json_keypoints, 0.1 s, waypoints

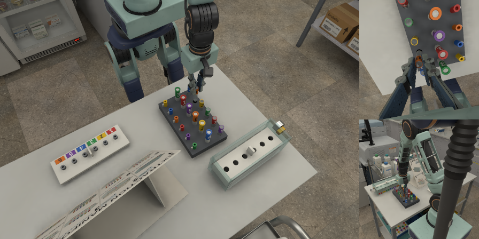R 420 -14 114, 0 1 -100, -5 -100 -1, 14. Base. Camera 839 -354 792, -43 28 -86, 54 84 0
{"arm": {"points": [420.0, -14.5, 233.6, 420.7, 3.4, 113.7, 419.1, -30.9, 113.5]}, "base": [0.0, 0.0, 0.000]}

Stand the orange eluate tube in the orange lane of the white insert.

{"arm": {"points": [438.4, -19.8, 276.3, 438.7, -4.3, 156.4, 437.3, -34.1, 156.3]}, "base": [-0.1, 0.0, 0.000]}
